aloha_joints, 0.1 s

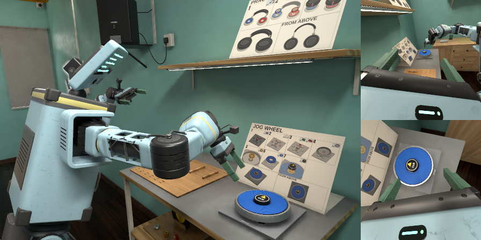R joints 101 81 -78 116 -125 97 93, 450 -530 180, 27 -51 -82, -88 -47 0, 110. L joints 75 52 -27 126 115 -46 142, 408 104 419, 19 -98 -7, -92 -15 -36, 110. Torso joints 459. Base. Camera -220 -1069 538, 60 78 -19, 78 -62 -5
[1.310, 0.904, -0.466, 2.206, 1.999, -0.799, 2.477, 1.00, 1.764, 1.416, -1.360, 2.029, -2.176, 1.692, 1.631, 1.00, 0.459, 0.000, 0.000, 0.000]

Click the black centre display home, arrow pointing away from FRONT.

[1.311, 0.905, -0.467, 2.206, 1.999, -0.799, 2.478, 1.00, 1.766, 1.417, -1.358, 2.033, -2.170, 1.700, 1.632, 1.00, 0.459, 0.000, 0.000, 0.000]
